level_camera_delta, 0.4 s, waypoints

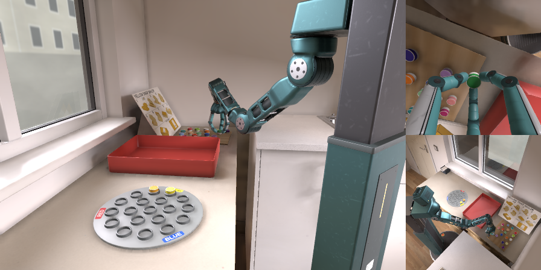R 87 343 1296, 0 100 0, -31 0 -95, 25, tips 0 -20 152, 19 11 152, -18 11 152. Base. Camera 1239, 0 27 96, 100 1 0

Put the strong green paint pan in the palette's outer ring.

R386459417500465500486t500508497i490494496m508495496 B500500500
